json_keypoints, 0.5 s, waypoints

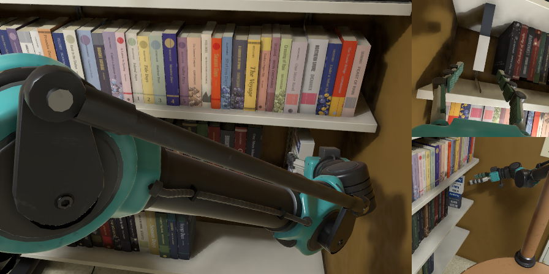R 69 861 233, -68 59 -43, -66 -75 0, 80. Camera 456 270 722, -68 50 -54, 60 80 0
{"arm": {"points": [151.0, 789.9, 284.5, 102.1, 898.7, 232.8, 36.2, 823.2, 233.2]}}

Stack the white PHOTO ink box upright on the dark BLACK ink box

{"arm": {"points": [163.0, 780.8, 285.4, 113.8, 889.3, 233.1, 48.3, 813.5, 233.5]}}
